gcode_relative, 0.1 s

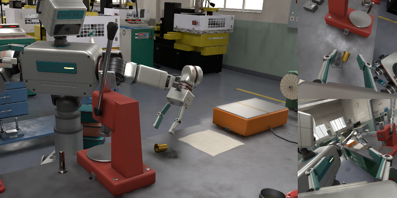R 376 -61 1236, -30 95 -10, 94 28 -19, 144. L 409 588 968, 52 -37 -77, -59 -81 -1, 76. Camera 1763 729 1493, -95 -15 -28, -16 99 3

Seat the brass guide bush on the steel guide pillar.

T2 G91 G1 X-4.1 Y6.6 Z-3.8 A0.1 B-0.1 C-3.0 S76.3
